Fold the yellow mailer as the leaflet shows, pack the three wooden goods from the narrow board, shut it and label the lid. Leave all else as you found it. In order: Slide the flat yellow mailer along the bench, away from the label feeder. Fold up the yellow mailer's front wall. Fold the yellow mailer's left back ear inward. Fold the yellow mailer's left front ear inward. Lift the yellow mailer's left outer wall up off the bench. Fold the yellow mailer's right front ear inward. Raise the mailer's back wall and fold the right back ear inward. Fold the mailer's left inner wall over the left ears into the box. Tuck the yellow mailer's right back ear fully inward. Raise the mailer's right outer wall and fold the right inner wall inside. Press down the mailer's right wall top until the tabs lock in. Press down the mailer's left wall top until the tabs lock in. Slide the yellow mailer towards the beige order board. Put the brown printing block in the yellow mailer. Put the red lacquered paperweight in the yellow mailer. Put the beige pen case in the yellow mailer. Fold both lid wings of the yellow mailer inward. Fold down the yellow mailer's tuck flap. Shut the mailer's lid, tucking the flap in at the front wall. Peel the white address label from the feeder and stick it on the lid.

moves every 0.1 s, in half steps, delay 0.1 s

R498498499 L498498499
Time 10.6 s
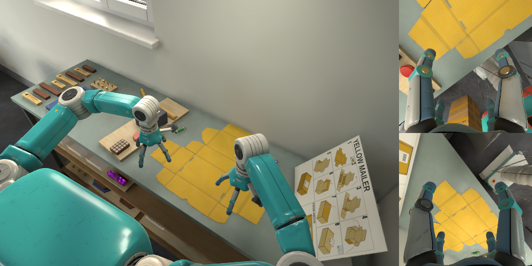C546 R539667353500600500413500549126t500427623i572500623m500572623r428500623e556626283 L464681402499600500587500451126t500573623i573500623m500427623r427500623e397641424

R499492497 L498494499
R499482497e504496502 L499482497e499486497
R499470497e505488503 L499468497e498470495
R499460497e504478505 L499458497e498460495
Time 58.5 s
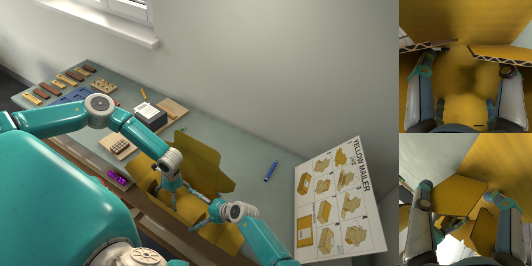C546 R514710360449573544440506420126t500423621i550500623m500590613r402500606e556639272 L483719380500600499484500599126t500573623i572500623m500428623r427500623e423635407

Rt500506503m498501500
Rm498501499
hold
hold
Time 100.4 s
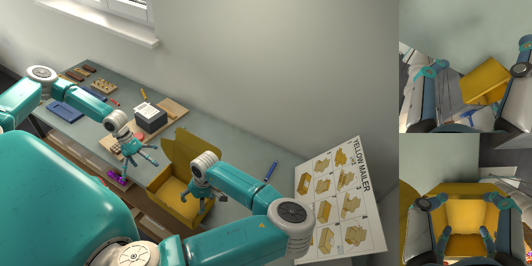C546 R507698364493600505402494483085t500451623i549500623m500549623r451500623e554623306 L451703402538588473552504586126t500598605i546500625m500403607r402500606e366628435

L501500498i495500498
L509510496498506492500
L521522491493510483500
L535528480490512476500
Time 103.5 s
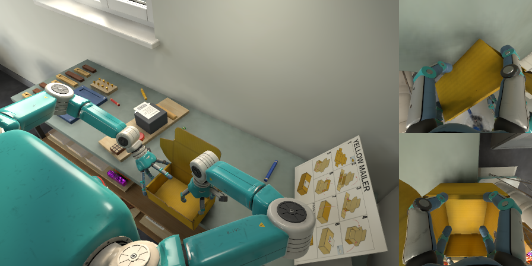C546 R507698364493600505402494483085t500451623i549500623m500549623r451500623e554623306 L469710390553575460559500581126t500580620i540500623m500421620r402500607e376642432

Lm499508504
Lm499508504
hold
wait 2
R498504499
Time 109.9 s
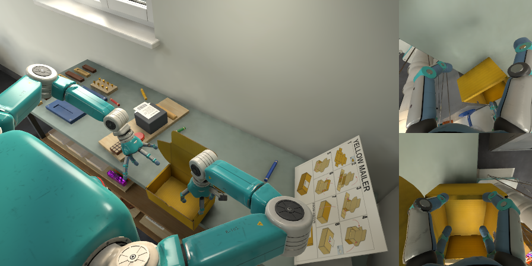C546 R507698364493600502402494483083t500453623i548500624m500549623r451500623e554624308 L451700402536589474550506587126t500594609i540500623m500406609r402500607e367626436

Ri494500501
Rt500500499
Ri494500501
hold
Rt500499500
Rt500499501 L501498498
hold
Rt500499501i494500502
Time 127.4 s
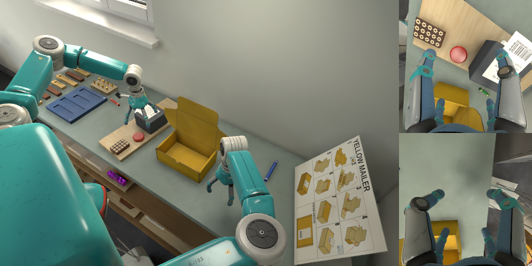C546 R531684367500600500401500485099t500444623i557500624m500556623r444500623e535619295 L442687458500600500444500583126t500573623i573500623m500428623r427500623e375607450

R486498531500492500500 L459498505500490500500 B502481473
R488496532500492500500 L460498503500492500500 B503480472
R487498534500492500500 L459498505500492500500 B503479476
R482498538501490498500 L453498507500490500500 B503478479
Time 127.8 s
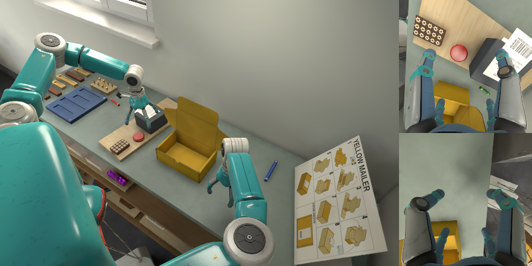C546 R532684366499600500401499486099t500444623i557500624m500556623r444500623e530620293 L444687457500600500445500583126t500573623i573500623m500428623r427500623e376606453

R479496536501490498500 L450498505500490500500 B502478479
R483496532500492500500 L455496503500492500500 B502477482
R484496530500492500500 L460496503500492500500 B503476480
R489496526500492500500 L467498503500494500500 B503475481
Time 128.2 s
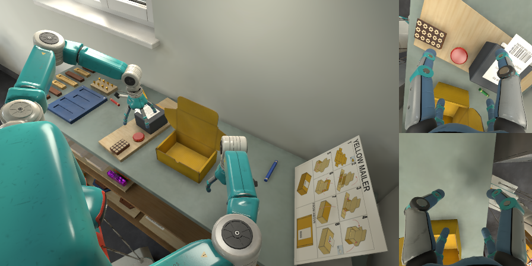C546 R530684367499600500401499485099t500444623i557500624m500556623r444500623e525621295 L442686457500600500444500583126t500573623i573500623m500428623r428500623e375604454

R491498525500492500500 L468500505500494500500 B502474487
R483498527501492498500 L460498503500492500500 B502474487
R482494520501494498500 L463494501500492500500 B502474485
R492498514500496500500 L478496499 B502473489
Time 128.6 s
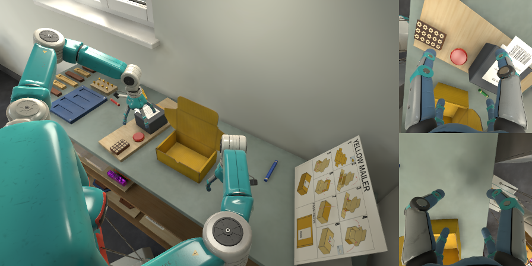C546 R530683369500600500401500483099t500444623i557500624m500556623r444500623e520621297 L440687458500600500443500582126t500573623i573500623m500428623r428500623e374603455

R493498517500496500500 L480498503500496500500 B502473490
R490496515500496500500 L478498502500496500500 B502472491
R489496512 L479498500500496500500 B502472494
R493498510500498500500 L484498500 B502471495
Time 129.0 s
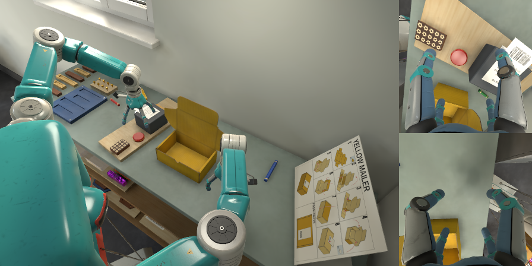C546 R530684369499600500401499483099t500444623i557500624m500556623r444500623e517621298 L440687458500600500442500582126t500573623i573500623m500428623r428500623e374602456

R496498507 L487498500500498500500
R496496507500498500500 L489496499500498500500
R494496506 L489496499500498500500
R495496504501498498500 L493498501
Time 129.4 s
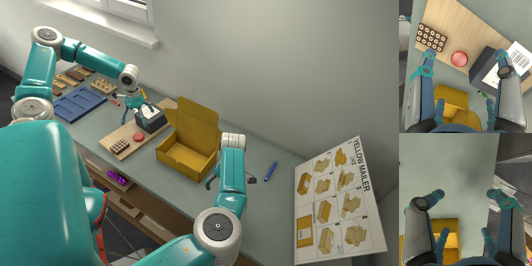C546 R530683370499600500402499483099t500444623i557500624m500556623r444500623e516621299 L438687458500600500441500581126t500573623i573500623m500428623r428500623e373602456

R499498502 L496498500
hold
hold
hold
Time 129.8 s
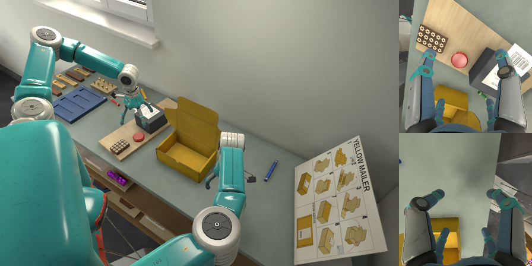C546 R530684371500600500402500482099t500444623i557500624m500556623r444500623e515621300 L438687458500600500441500581126t500573623i573500623m500428623r428500623e372602455

L476508476500492500500t500497500i498500500m500502500r503500500 B500500500
L452522450500482500500t500489500i489500500m500510500r511500500
L429532426500474500500t500489500i489500500m500511500r512500500
R494496503 L415538416500468500500t500490499i490500499m500510499r511500499
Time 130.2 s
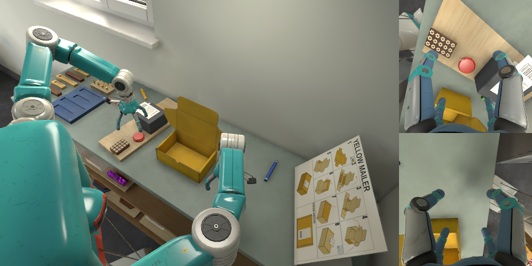C546 R529684370500600500402500483099t500444623i557500624m500556623r444500623e515621299 L431690450500600500435500576119t500566624i566500624m500434624r434500624e369601455

L426534427500472500500t500493499i497500499m500503499r504500499
L444524443500480500500t500497500i497500500m500504500r503500500
R498496499 L469510468500488500500t500502500i498500500
L490502488t500501500
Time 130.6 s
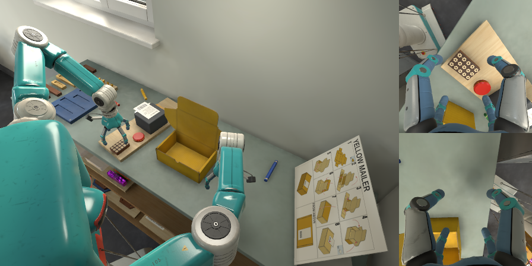C546 R529684371500600500402500482099t500444623i557500624m500556623r444500623e515621300 L418696437500600500423500563104t500558623i560500623m500440623r442500623e360600451

R501498498 Lt500502500r502500500
L502498501500502500500t500494501i490500501m500510501r511500501
Lt500498500i499500500m500501500r500500499
R497496496 L500500500t500494500i493500500m500507500r507500500
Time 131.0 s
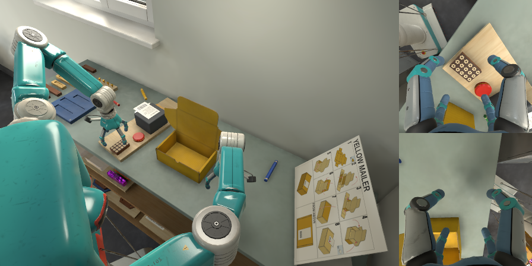C546 R530684371500600500402500482099t500444623i557500624m500556623r444500623e515621300 L417697436500600500421500562098t500557624i554500624m500446624r447500624e360600451

L502512501t500501499i504500499m500496499r495500499
L504524502r496500500
L504536505
L504544505t500501500
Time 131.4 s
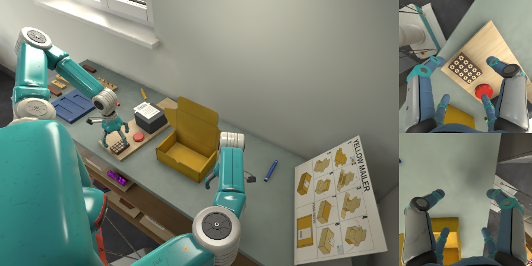C546 R529684371500600500402500482099t500444623i557500624m500556623r444500623e515621300 L417701436500600500421500562099t500557623i556500623m500445623r445500623e362602453

L504548502
L502548501
L500538500
L498528499
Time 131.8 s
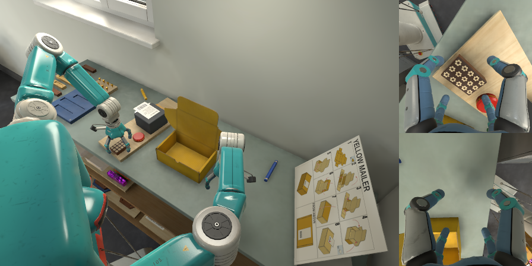C546 R529684371500600500402500482099t500444623i557500624m500556623r444500623e515621300 L418712437500600500421500562100t500557623i557500623m500443623r443500623e368608456

L498514499
hold
hold
hold
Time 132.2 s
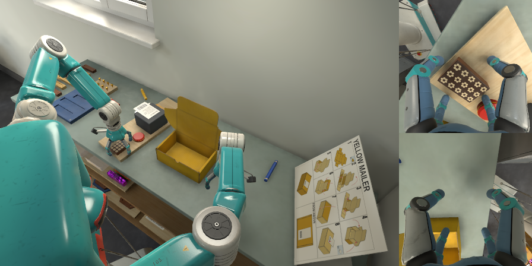C546 R529684371500600500402500482099t500444623i557500624m500556623r444500623e515621300 L418715437500600500421500562100t500557623i557500623m500443623r443500623e370610457

hold
Lt500490500i491500500m500509500r508500500
Lt500486500i487500500m500512500r512500500
Li487500500m500512500r512500500
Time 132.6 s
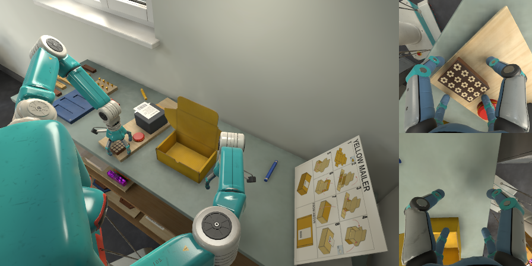C546 R529684371500600500402500482099t500444623i557500624m500556623r444500623e515621300 L418715437500600500421500562092t500553623i553500623m500447623r447500623e370610457

Li488500500m500512500r512500500
Lt500497500i488500500m500512500r512500500
Lt500497500i500500501m500512500r512500500
Lt500494500i502500500m500512500r499500500
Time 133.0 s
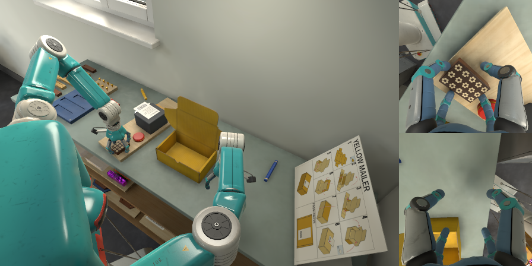C546 R529684371500600500402500482099t500444623i557500624m500556623r444500623e515621300 L418715437500600500421500562069t500543623i544500623m500461623r458500623e370610457

Lt500488500m500512500r499500500
Lt500488500m500512500
Lt500488500m500505500
Li499500500m500502499r501500499
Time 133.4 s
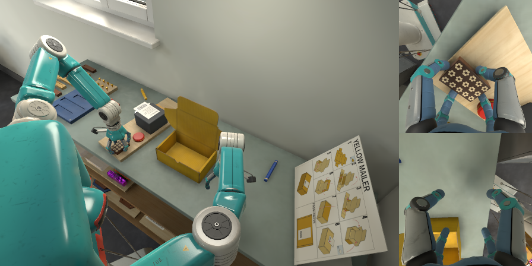C546 R529684371500600500402500482099t500444623i557500624m500556623r444500623e515621300 L418715437500600500421500562047t500533623i546500623m500472624r458500624e370610457

Lt500494498i489500499m500511496r511500498
Lt500489495i479500496m500521491r521500495
Lt500484492i472500493m500529486r527500492
Li474500494
Lt500484494m500527487
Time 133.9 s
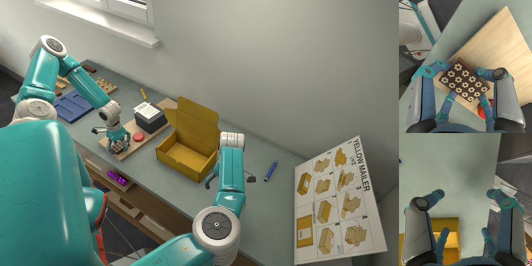C546 R529684371500600500402500482099t500444623i557500624m500556623r444500623e515621300 L418715437500600500421500562044t500530623i543500623m500473623r461500623e370610457

hold
Lm500526488r525499493
L500490500
L500478500
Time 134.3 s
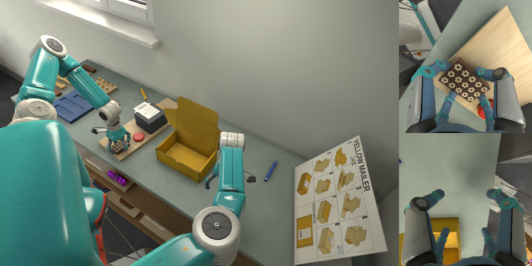C546 R529684371500600500402500482099t500444623i557500624m500556623r444500623e515621300 L418715437500600500421500562044t500530622i543500623m500473623r461500623e370610457

L503446504
L507402508
L519386524500510500500
L538398547500524500500i474499494m500527487r525499493
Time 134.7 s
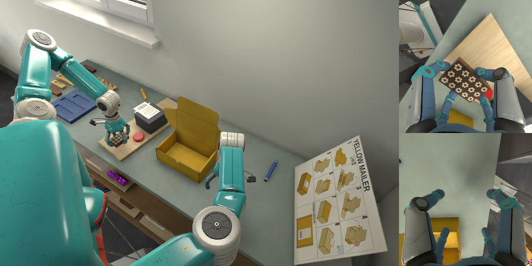C546 R529684371500600500402500482099t500444623i557500624m500556623r444500623e515621300 L420700439500600500422500563044t500530622i543500623m500473623r461500623e365604454

R500498500 L562430567500540500500i474499494r525499493
L584466576500552500500i475498494r525498493e559504520
L602490552500552500500i475498494r525498493e587514528
L614496504502540501500i475498494r525498493e606522527
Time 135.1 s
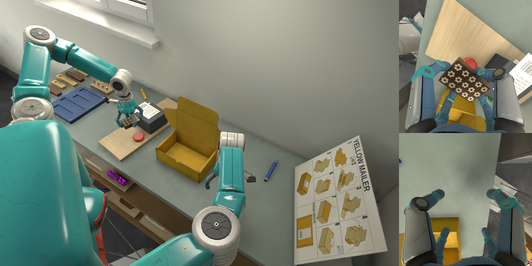C546 R529684371500600500402500482099t500444623i557500624m500556623r444500623e515621300 L435688453500600500445500584044t500530622i543500623m500473623r461500623e368601454

L615500462502528501500i475498494r525498493
L613498440501518498500i474498494r525498493
L611500432501514498500i474498494r525498493
L610500429500514500500i475498494r525498493
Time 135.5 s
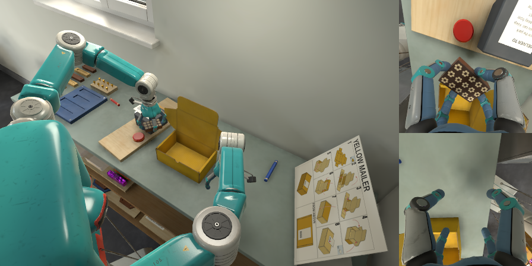C546 R530684371500600500402500482099t500444623i557500624m500556623r444500623e515621300 L460688444500600500462500593044t500530622i543500623m500473623r461500623e391606458

L610500429500514500500i475498494r525498493
L609500431501512498500i475498494r525498493e614514468
L609500431501512498500i474497494r525497493
L609498431500514500500i474497494r525497493
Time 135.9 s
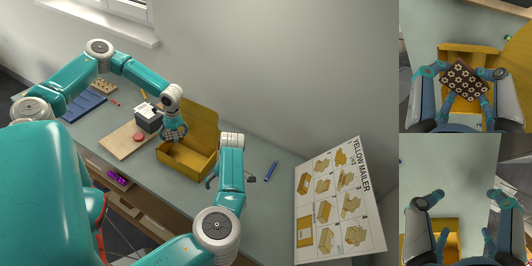C546 R530684371500600500402500482099t500444623i557500624m500556623r444500623e515621300 L484689429500600500472500596044t500530622i543500623m500473623r461500623e417610454

L593506441500512500500i475497494r525497493
L564522457501508498500i475497494r525497493
L534522475i475497494r525497493
L512510490i474497494r525497493
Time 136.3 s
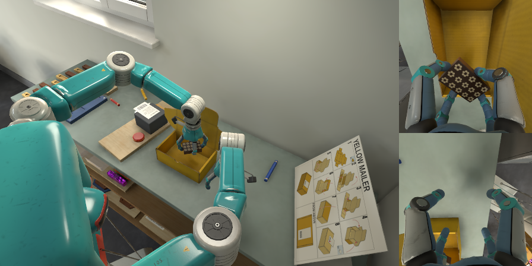C546 R530684371500600500402500482099t500444623i557500624m500556623r444500623e515621300 L502693418499600500480500598044t500530622i543500623m500473623r461500623e437616443

Li474497494r525497493
Li475497494r525497493
Li475496494r525497493
L497508501i475496494r525496493
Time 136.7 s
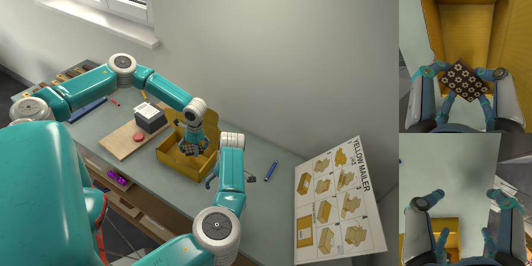C546 R530684371500600500402500482099t500444623i557500624m500556623r444500623e515621300 L503693417500600500480500598044t500530622i543500623m500473623r461500623e438617442

L497528501i474496494m499527487r525496493
L498550499i474496494m499527487r525496493
L498566499i475496494m499527487r525496493
L497574501i475496494m499527487r525496493e511540488
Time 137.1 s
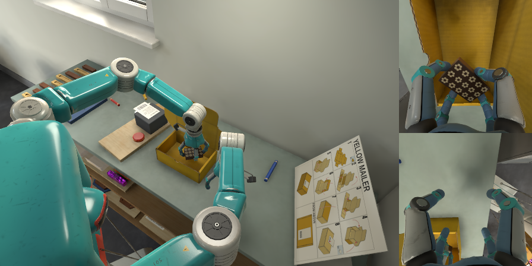C546 R530684371500600500402500482099t500444623i557500624m500556623r444500623e515622300 L503702417500600500479500598044t500530622i543500623m500473623r461500623e439621441

L497578501i475496494m499527487r525496493e513542484
L498564499i474496494m499527487r525496493
L498538499i475496494m499527487r525496493
L500514500i475496494m499527487r525496493
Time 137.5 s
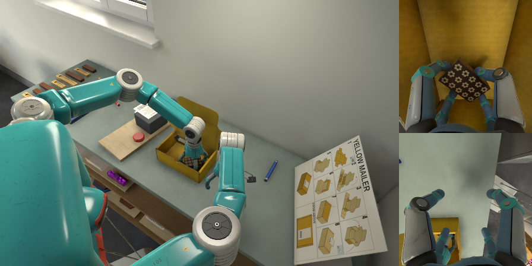C546 R530684371500600500402500482099t500444623i557500624m500556623r444500623e515621300 L503717418500600500480500598044t500530622i543500623m500473623r461500623e441630438

Lt500485495i475496494m499527487r525496493
Li475495494m499527487r525496493
L498496499i475495494m499527487r525495493
Li475495494m499527487r525495493
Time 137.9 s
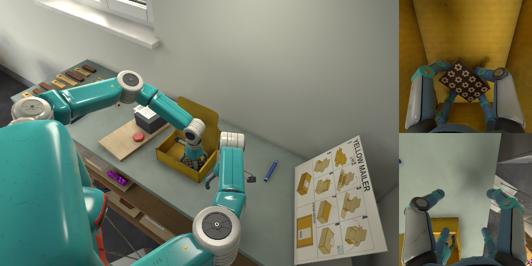C546 R530684371500600500402500482099t500444623i557500624m500556623r444500623e515621300 L503719418500600500480500598044t500530623i543500623m500473623r461500623e441632438

Lt500492498i487498498m500514495r513498498
Lt500500499i499500500m500501500r501500500
Lt500501500i501500500m500499500r499500500
Lt500503500i503500500m500498500r498500500
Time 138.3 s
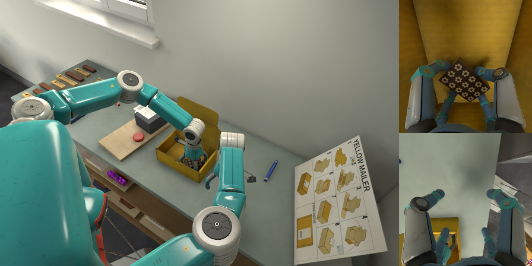C546 R530684371500600500402500482099t500444623i557500624m500556623r444500623e515621300 L503718418500600500480500598047t500532623i545500623m500471623r459500623e441631438

Lt500503500i503500500m500497500r497500500
Lt500511500i508500500m500488499r492500500
Lt500518500i514500500m500478499r485500500
Li511500500r489500500
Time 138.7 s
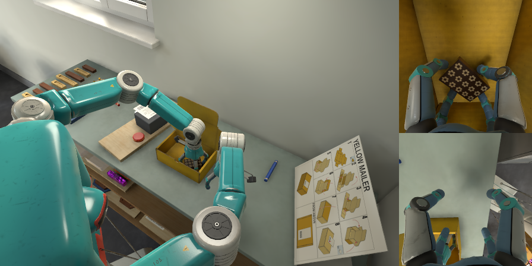C546 R530684371500600500402500482099t500444623i557500624m500556623r444500623e515621300 L503718418500600500480500598060t500539623i550500623m500465623r454500623e441631438

Li504500500m500487500r495500500
Li497500500r501500500
L498480499i494500500
L498450499
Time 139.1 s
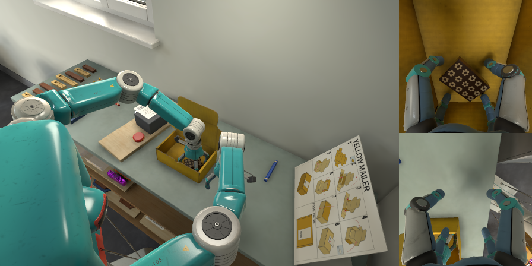C546 R530684371500600500402500482099t500444623i557500624m500556623r444500623e515621300 L503718418500600500480500598089t500551623i556500623m500449623r447500623e441631438

L498418499
L496392500
L478390511e470430527
L448408529
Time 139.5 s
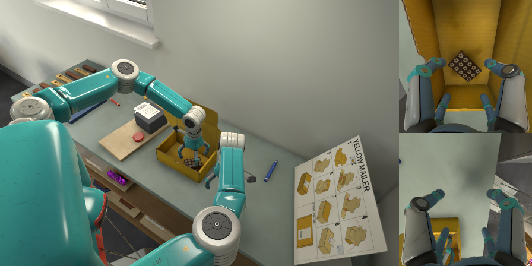C546 R530684371500600500402500482099t500444623i557500624m500556623r444500623e515621300 L502700418501600501480500598089t500551623i552500623m500448623r448500623e439623441

L421438546
L404470558
L395490562
L394496564
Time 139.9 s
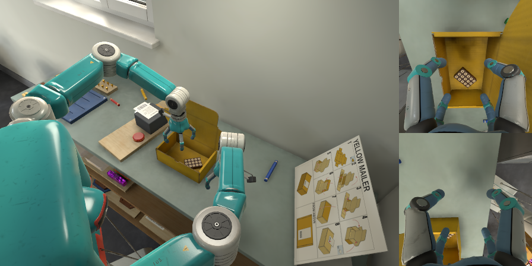C546 R529684371500600500402500482099t500444623i557500624m500556623r444500623e515621300 L485689429500600501479500598089t500551623i552500623m500448623r448500623e423612451

L394496564e393476527
L394494564
L394494564
L394496564
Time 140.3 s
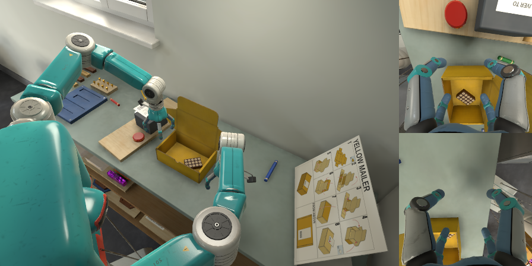C546 R530684371500600500402500482099t500444623i557500624m500556623r444500623e515622300 L462688443501600500480500598089t500551623i552500623m500448623r448500623e399607458

L392500558
L391508551
L412520526
L448532486
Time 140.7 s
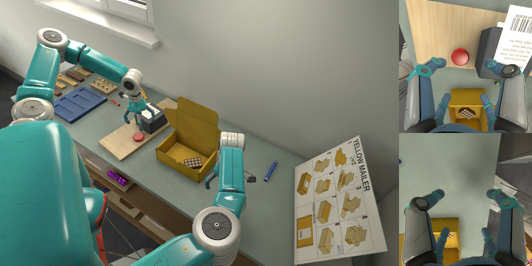C546 R529684371500600500402500482099t500444623i557500624m500556623r444500623e515622300 L439690455500600500479500598089t500551623i552500623m500448623r448500623e376604457

L479530471
L496514482
L498502495
hold
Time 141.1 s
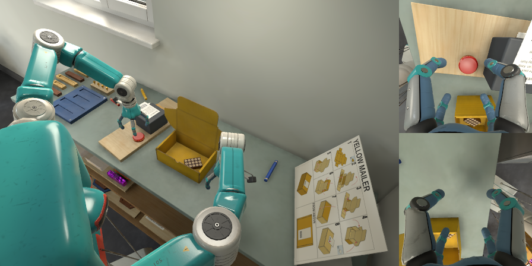C546 R530684371500600500402500482099t500444623i557500624m500556623r444500623e515622300 L435695451500600500480500598089t500551623i552500623m500448623r448500623e372604456

hold
L498512499t500504500i504500500m500496500r497500500
L497528501
L497542501i503500500r497500500
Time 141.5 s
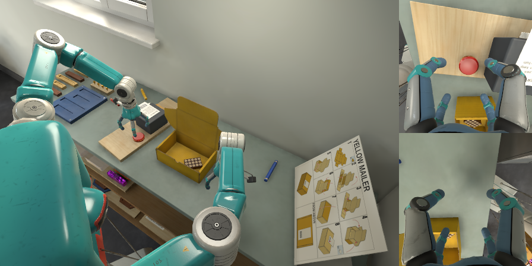C546 R529684371500600500402500482099t500444623i557500624m500556623r444500623e515622300 L435697451500600500479500598093t500553623i554500623m500447623r447500623e373605456

L497552501
L497556501e525520509
L496554498
L498544499
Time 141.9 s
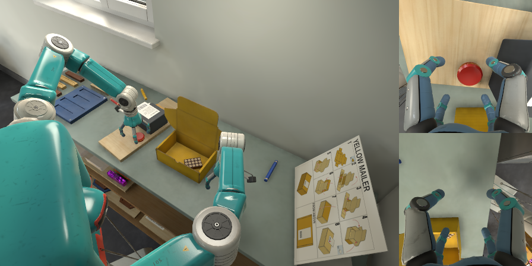C546 R530683371500600500402500482099t500444623i557500624m500556623r444500623e515621300 L434709451500600500479500598097t500555623i555500623m500445623r445500623e377609458

L498532499
L500514500500500500500
L498504499
hold
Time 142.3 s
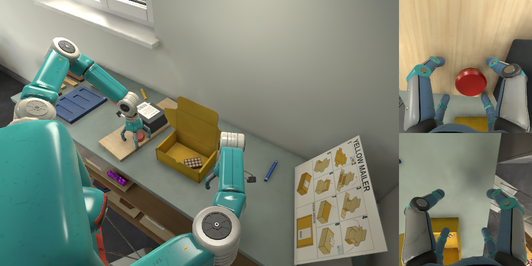C546 R530684371500600500402500482099t500444623i557500624m500556623r444500623e515621300 L434715451500600500479500598097t500555623i555500623m500445623r445500623e380613459

hold
L498498499t500489500i492500500m500508500r508500500
Lt500485500i488500500m500512500r511500500
Lt500488500i488500500r511500500
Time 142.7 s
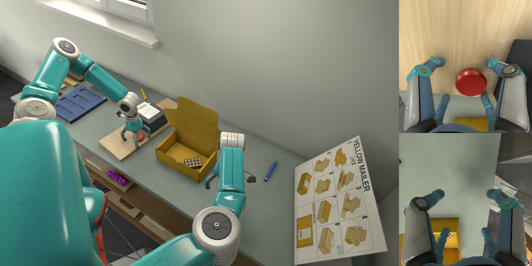C546 R530684371500600500402500482099t500444623i557500624m500556623r444500623e515621300 L434715451500600500479500598090t500550623i553500623m500447623r448500623e380613459

Li488500500m500512500r512500500
Lt500498500i488500500m500512500r512500500
Lt500498500i488500500m500512500r512500500
Lt500489500i488500500m500512500r512500500
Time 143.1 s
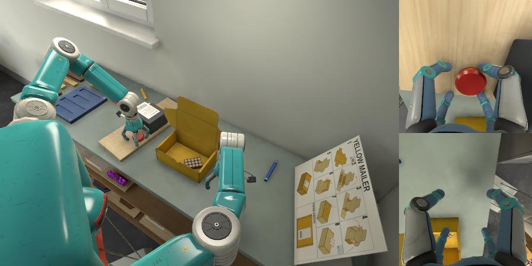C546 R530684371500600500402500482099t500444623i557500624m500556623r444500623e515621300 L434715451500600500479500598068t500541623i540500623m500459623r461500623e380613459

Lt500488500i488500500m500512500r513500500
Lt500488500i493500500m500512500r506500500
Lt500499499i493500498m500504499r507500498
Lt500492497i483500494m500512495r517500493
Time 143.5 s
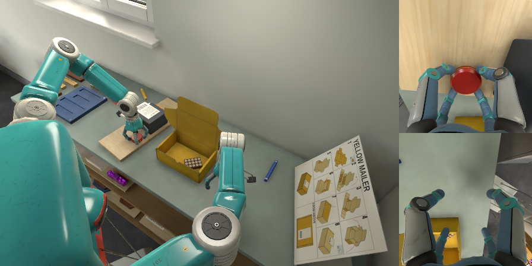C546 R529684371500600500402500482099t500444623i557500624m500556623r444500623e515621300 L434715451500600500479500598052t500534624i534500624m500469624r468500624e380613459

Lt500485494i474500489m500521491r525500489
Lt500483494i473500489m500521491r526500489
hold
L500490500i474500490
